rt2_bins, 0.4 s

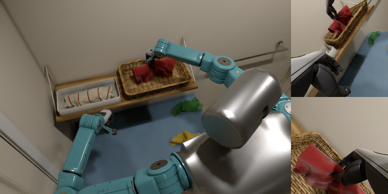R 657 -27 524, -1 0 -100, 100 -5 -1, 0, tips 17 45 123, 22 57 126, 3 50 123. L 418 315 487, 0 0 -100, -86 51 0, 44, tips 15 -18 124, 21 -76 125, 4 -76 125. Base. Camera -146 358 1386, 56 -24 -79, -43 -90 -3

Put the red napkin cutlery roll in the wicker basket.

0 119 130 116 129 140 128 255 128 128 128 128 128 128 128 128 128 128 128 128 128 128 128 138 128 128 128 128 128 128 128 128 128 128 128 128
